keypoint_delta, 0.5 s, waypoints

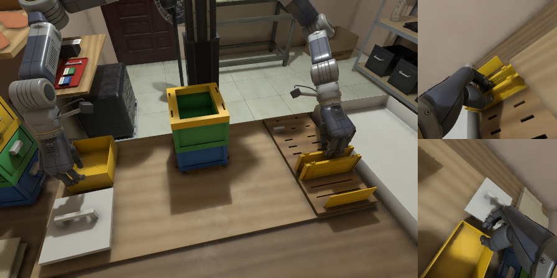R -383 518 401, -6 96 28, 19 29 -94, 20, tips 15 30 124, 23 64 125, 6 66 125, -10 41 65, -22 39 59. L 350 530 472, 3 98 -17, -20 18 96, 7, tips 15 -36 125, 24 -58 126, 6 -58 126, -10 -40 66, -22 -39 59. Base. Camera 627, -2 70 71, 100 2 0

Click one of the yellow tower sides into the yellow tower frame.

R499501501500498504502501495t500498500i501500501m500500501r500500501l500500501 L500500499502498494499501507t502481493i498510497m499510495r500500497l501499497 B500500500
